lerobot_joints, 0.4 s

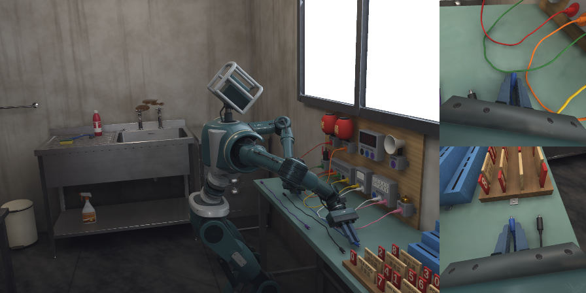R joints 91 77 -123 113 -145 92 -49, 370 -536 31, 11 -76 -64, -99 -15 1, 12. L joints 97 -8 -130 101 -105 96 -14, 402 81 15, 45 62 -65, 81 -59 0, 12. Torso joints 350. Base. Camera -369 -1802 717, 19 96 -22, 98 -20 -4
{"right_j1.pos": 90.8, "right_j2.pos": 77.1, "right_j3.pos": -122.9, "right_j4.pos": 113.0, "right_j5.pos": -144.7, "right_j6.pos": 92.1, "right_j7.pos": -48.7, "right_grip.pos": 11, "left_j1.pos": 97.1, "left_j2.pos": -7.6, "left_j3.pos": -130.2, "left_j4.pos": 101.3, "left_j5.pos": -105.3, "left_j6.pos": 96.2, "left_j7.pos": -14.5, "left_grip.pos": 11, "t1.pos": 349.7, "forward.pos": 0.0, "left.pos": 0.0, "turn_left.pos": 0.0}

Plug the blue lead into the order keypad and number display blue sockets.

{"right_j1.pos": 92.3, "right_j2.pos": 80.0, "right_j3.pos": -121.9, "right_j4.pos": 116.5, "right_j5.pos": -143.7, "right_j6.pos": 95.8, "right_j7.pos": -48.9, "right_grip.pos": 0, "left_j1.pos": 99.5, "left_j2.pos": -8.1, "left_j3.pos": -126.6, "left_j4.pos": 108.1, "left_j5.pos": -101.4, "left_j6.pos": 100.1, "left_j7.pos": -9.7, "left_grip.pos": 0, "t1.pos": 349.7, "forward.pos": -0.1, "left.pos": 0.0, "turn_left.pos": 0.0}
